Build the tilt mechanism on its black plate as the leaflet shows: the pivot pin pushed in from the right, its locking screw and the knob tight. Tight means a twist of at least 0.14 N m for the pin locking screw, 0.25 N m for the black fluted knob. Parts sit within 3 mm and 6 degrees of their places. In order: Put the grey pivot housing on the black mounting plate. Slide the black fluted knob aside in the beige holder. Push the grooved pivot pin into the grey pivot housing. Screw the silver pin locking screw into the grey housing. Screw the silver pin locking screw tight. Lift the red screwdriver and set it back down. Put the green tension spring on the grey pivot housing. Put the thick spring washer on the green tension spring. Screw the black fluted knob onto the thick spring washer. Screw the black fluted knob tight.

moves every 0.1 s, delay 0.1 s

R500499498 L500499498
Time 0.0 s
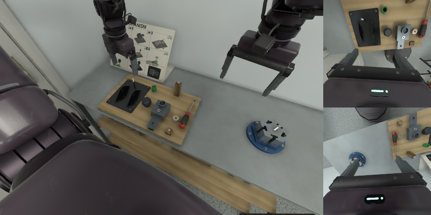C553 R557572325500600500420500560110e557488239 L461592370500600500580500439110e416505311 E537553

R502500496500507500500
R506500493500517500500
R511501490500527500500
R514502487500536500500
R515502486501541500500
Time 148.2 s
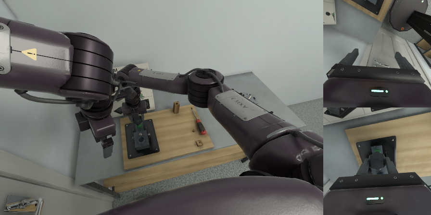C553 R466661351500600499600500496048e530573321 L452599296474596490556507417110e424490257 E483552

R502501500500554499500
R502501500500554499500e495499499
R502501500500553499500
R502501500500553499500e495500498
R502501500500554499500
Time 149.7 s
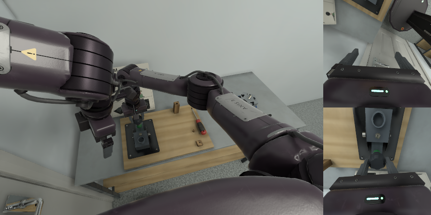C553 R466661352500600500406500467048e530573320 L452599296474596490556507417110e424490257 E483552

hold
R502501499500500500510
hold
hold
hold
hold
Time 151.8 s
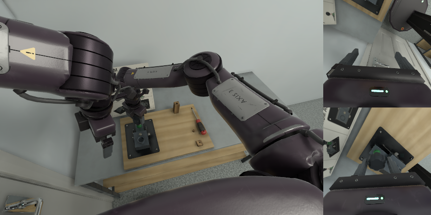C553 R466661351501600500593499463058e526558322 L452598296474596490556507417110e424490257 E483552

R501499499500445501500
R501499499500445500500
R501499499500446500500e493493497
R501499499500446500500e496499499
R500499499500446500500e497502499
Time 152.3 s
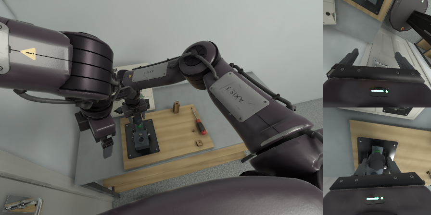C553 R467661351501600500579500561058e524553321 L452599296474596490556507417110e424490257 E483552

R500499499500445500500e498501499 Le501502502
R501498499500445501500e500501501
R501499499500446501500e499501501
R501501498500446500500e498504499
R501499499500446500500e499504499
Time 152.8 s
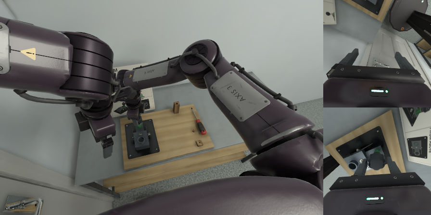C553 R466661351500600500487500599058e524553321 L452599296474596490556507417110e424490257 E483552

R501499499500450500500e498503500
R501499499500459500500
R501499498500473500500
hold
R501499499500498500500
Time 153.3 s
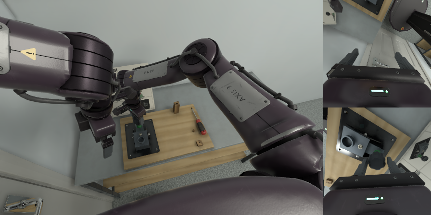C553 R466661351500600500424500566058e524551321 L452599296474596490556507417110e424490257 E483552

R501499500
R501499499500500500460
R501499499500500500460
R501499499501500500460
hold
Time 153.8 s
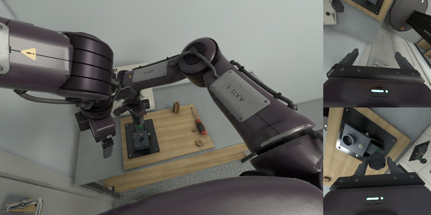C553 R466661352500600500424500565058e524551321 L452599296474596490556506417110e424490257 E483552

hold
R501499499500500500460
R501499499500500500490
R501499499500500500490
R501499499500513500490
R501499499500534500500
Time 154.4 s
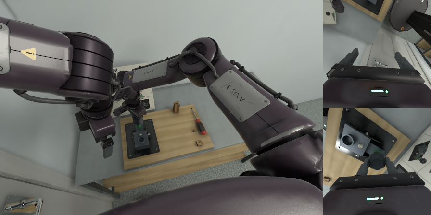C553 R466661352500600501429500571048e524552321 L452599296474596490556507417110e424490257 E483552

R501499499500548500500
R501499499500553500500
R501499499500553501500
R501499499500553501500
R501499499500553500500
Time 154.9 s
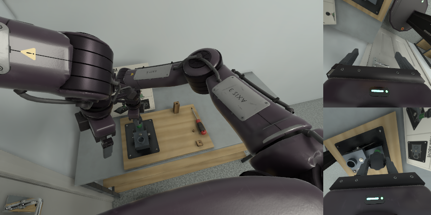C553 R466661351500600500518500598048e527559322 L452599296474596490556506417110e424490257 E483552

R501499500500553500500
R501499500500553500500
R501499500500553500500
R501499500501554500500
R501499500501554500500
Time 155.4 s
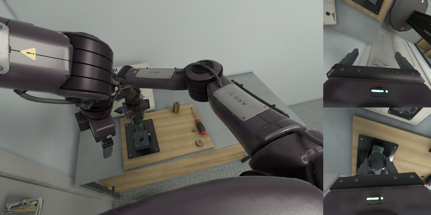C553 R466661351501600500593500536048e529567322 L452599296474596490556507417110e424490257 E483552

R501499500501553500500
R501499500501553500500
R502499500501553500500
R502499500500553500500
R502499500500554500500e498505498
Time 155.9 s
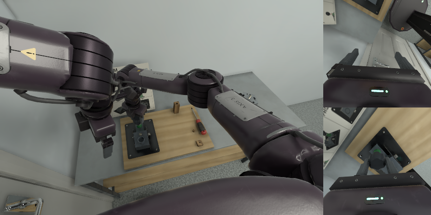C553 R466661351500600499580499440048e530572321 L452599296474596490556506417110e424490257 E483552

R502499500501554500500e498501499
R502499500501553500500e497499500
R502499500500553500500
R502499499500553500500e496500500
R502499499500553499500
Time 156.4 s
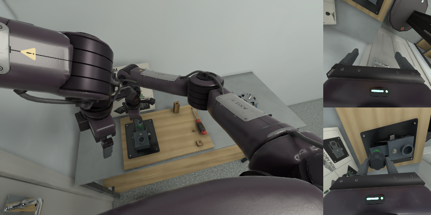C553 R466661351499600499491499400048e530573321 L452599296474596490556506417110e424490257 E483552

R502499499500553499500e497497499
R502499499500553500500
R502499499500552500500e498499499
R502499499500550500500e497496500
R502499498500538500500
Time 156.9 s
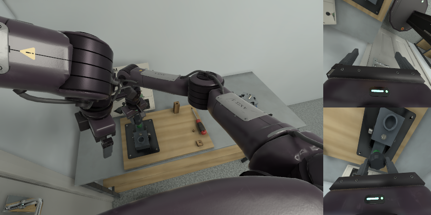C553 R466661352499600500412499453048e530573321 L452599296474596490556507417110e424490257 E483552

R502499498500518500500
hold
hold
R502499498500499500510
hold
hold
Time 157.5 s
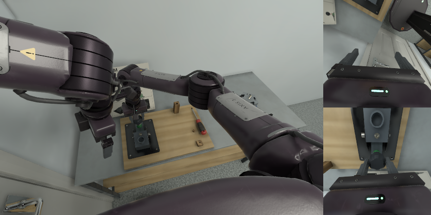C553 R466661352499600500405499468052e531573321 L452599295474596490556506417110e424490257 E483552

hold
R500499498500496500500
R500499499500477500500e495493500
R500499499500456500500
R500499498500447500500
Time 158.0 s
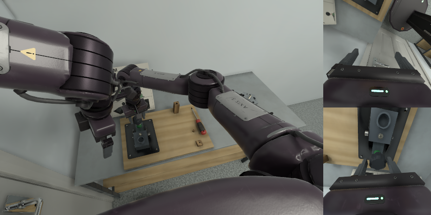C553 R466661352500600500422499437058e530571321 L452599296474596490556507417110e424490257 E483552

R500499498500445500500
R501499499501445500500e493487502
R501499499500445500500
R501499499500446500500
R501499499500446500500
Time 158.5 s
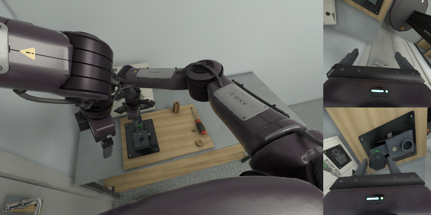C553 R466661352500600500515500401058e528564322 L452598296473596490556507417110e424490257 E483552

R501499498500445500500
R500499498500445500500
R501499499500446500500e492486498
R501499499500446500500
R501498499500446500500
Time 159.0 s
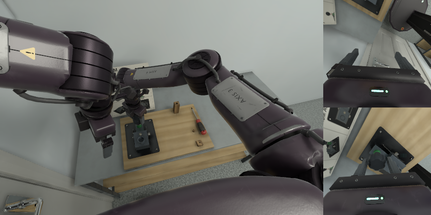C553 R466661352501600500593499463058e525557322 L452598296474596490556507417110e424490257 E483552

R501499498500445500500
R501499499500445501500
R501499499500446501500e498498500
R501499499500446500500e498503499
R501500499500446500500e498504499
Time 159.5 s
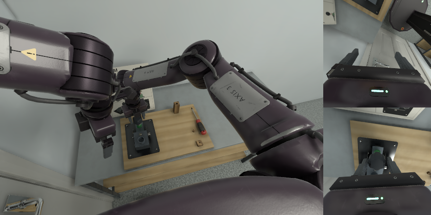C553 R467662351500600500579500561058e524553321 L452599296474596490556507417110e424490257 E483552

R500499499500445500500e497502499
R501499499500446500500e498502499
R500499499500446500500e497503499
R501499499500446500500e497502500
R501499498500445500500e499502499
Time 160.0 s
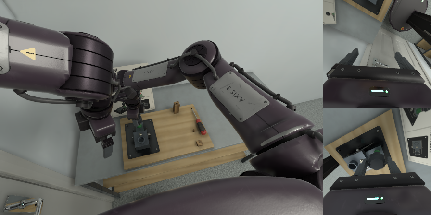C553 R466661351500600500488500599058e524553321 L452599296474596490556507417110e424490257 E483552

R501499499500447500500e498503500
R501499499500455500500
R501500499500466500500
R501500499500481500500
hold
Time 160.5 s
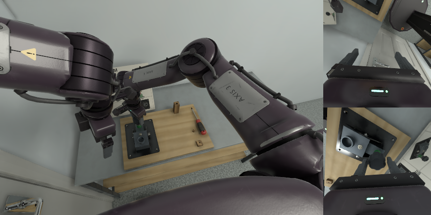C553 R466662352500600500425500566058e523551321 L452599296474596490556507417110e424490257 E483552

hold
R501499499500500500460
R501499499500500500460
R501499499500500500460
hold
R501499498500501500490
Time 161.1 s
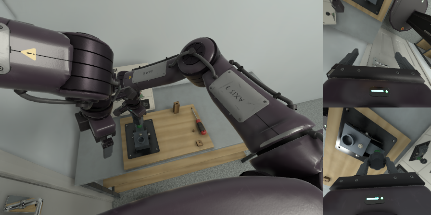C553 R466662352500600500424500565048e523551321 L452599296474596490556507417110e424490257 E483552

R501499498500501500490
R501499498500504500490
R500499498500522500500
R500499498500542500500
R500499499500551501500
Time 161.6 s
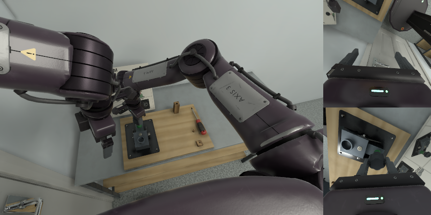C553 R466662351501600500450500586048e524554321 L452599295473596490556507417110e424490257 E483552

R500499499500554501500
R500499499500554500500
R500499499501553500500
R500499499501553500500
R500499500501554500500
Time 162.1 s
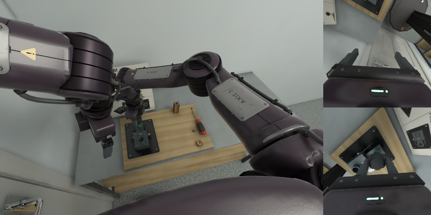C553 R466662351501600500547500588048e527561322 L452599296474596490556507417110e424490257 E483552

R500499500501553500500
R501499500501553500500
R501499500501553500500
R501499500501553500500
R501499500501554500500
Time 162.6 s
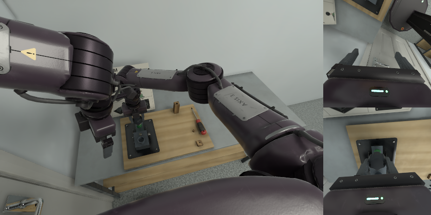C553 R466662351500600499600500507048e529568321 L452599296474596490556506417110e424490257 E483552

R501499500501554500500
R502499500500553499500
R502499500500553500500
R502499500500553499500e497504497
R502499500500553499500
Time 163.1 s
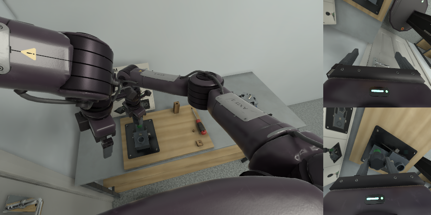C553 R466662351499600500558500419048e530573320 L452599296474596490556506417110e424490257 E483552

R502499500500553499500e496499498
R503499500500554500500e496496501
R503499499500553500500e496497501
R503499499500553500500e496499500
R503499499500553500500
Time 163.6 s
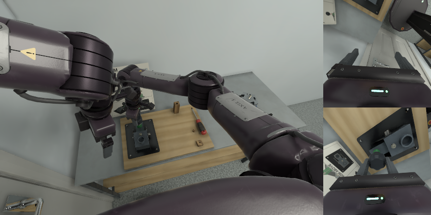C553 R466662351499600500462500407048e531573320 L452599296474596490556506417110e424490257 E483552

R503499499500553500500e495500500
R502499498499551500500
R502499498499546500500e496497500
R502499498500528500500
R502499498500510500500
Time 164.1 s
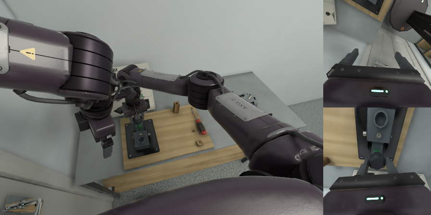C553 R466661352500600500406500466048e530572321 L452598295474596490556506417110e424490257 E483552

hold
hold
R502499498500499500510
hold
hold
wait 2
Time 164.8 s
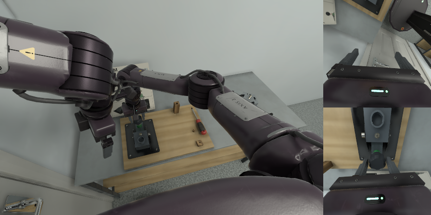C553 R466661352500600500405500467058e531572321 L452598295474596490556507417110e424490257 E483552

hold
R500499499500496500500
R500499499500477500500
R500499498500456500500
R501499498500447500500e495489501
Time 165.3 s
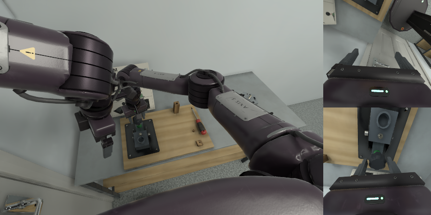C553 R466661351500600500422500437058e530571321 L452598296474596490556506417110e424490257 E483552

R501499499500446500500
R501498499500445500500
R501499498500445500500
R501499499500446500500e493487500
R501499499500446500500
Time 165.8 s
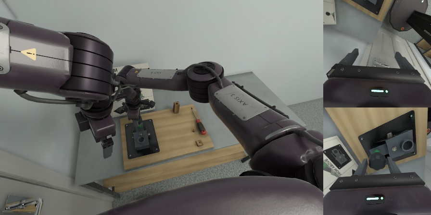C553 R466662351500600499515499401058e528565322 L452599296473596490556506417110e424490257 E483552

R500498499500446500500
R500499499500445500500
R501499499500445500500
R501499499500446500500e492485498
R501499498500446500500 Le501502502
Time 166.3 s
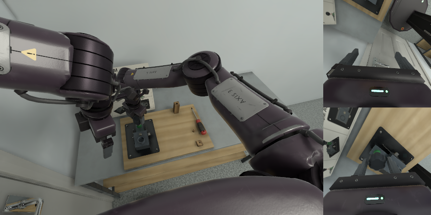C553 R466661351500600499593499463058e525556322 L452598296473596490556507417110e424490256 E483552

R501499498500445500500
R501498499500445501500e496494499
R501500499500446501500e500504501
R502499500500446500500e499505500
R501500499500446500500e497502498
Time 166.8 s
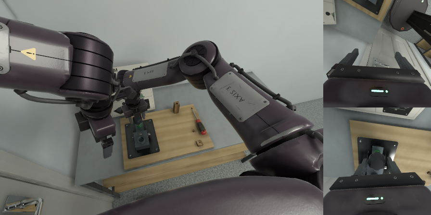C553 R466662352501600500579500561058e524553321 L452599296474596490556506417110e424490257 E483552

R500499498500445500500e497502499
R500499499500445500500e499501499
R501499499500446500500e499501500 Le501502502
R501499498500445500500e498502499
R501499500500446501500e498500500
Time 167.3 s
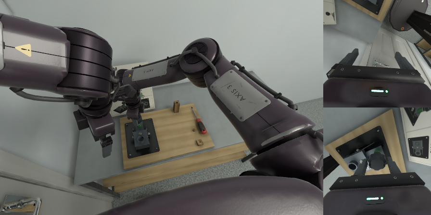C553 R466661352500600500487500599058e524553321 L452598296474596490556507417110e424490257 E483552

R501501498500447500500e499505500
R501498499500455500500
R501499499500466500500
R501499499500481500500
hold
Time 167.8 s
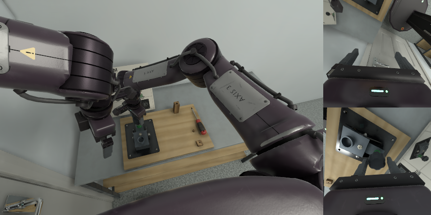C553 R466662351500600500425500566058e523551321 L452598296474596490556507417110e424490257 E483552

hold
R501499500500501500460
R501499499500500500460
R501499499500500500460
R501499499
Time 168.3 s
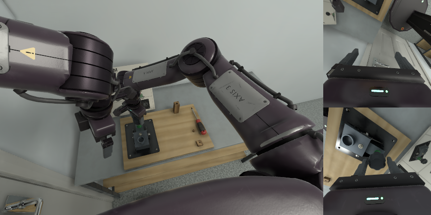C553 R466661351500600500424500565055e523551321 L452598296474596490556506417110e424490257 E483552

R501499499500500500460
R500499498501500500490
R500499498501504500490
R500499498500523501490
R500499498500542501500
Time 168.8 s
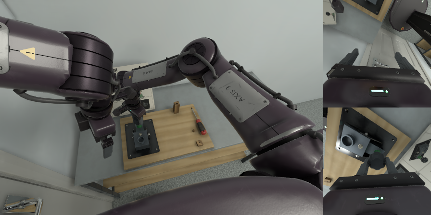C553 R466661351500600500435500576048e524552321 L452598296474596490556506417110e424490257 E483552

R500499499500551501500
R500499499500553501500
R500499499501554501500
R500499499501554500500
R500499499501553500500
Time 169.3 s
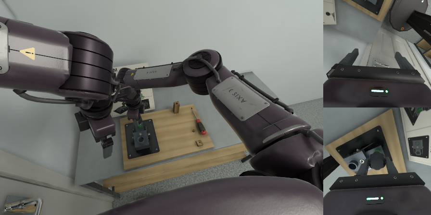C553 R466661351501600500529500596048e527560322 L452598296474596490556507417110e423490257 E483552

R500499500501553500500
R500499500501553500500
R500499500501553500500
R501499500501553500500
R501499500501554500500
